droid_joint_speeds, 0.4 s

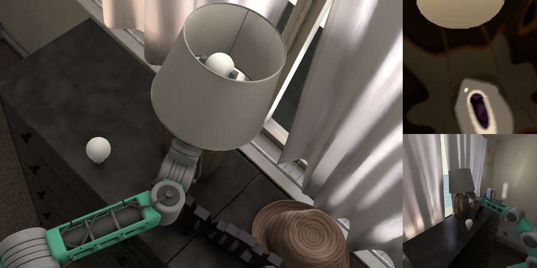R joints 65 26 14 55 -47 -58 163, 473 -529 398, 53 -23 82, 54 84 -12, 58. Torso joints 516. Camera -160 -346 1271, 48 -15 -87, -2 -99 16

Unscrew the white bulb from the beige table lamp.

[-0.03, -0.05, 0.02, 0.07, 0.08, -0.04, -0.02, 0.34, 0.000]
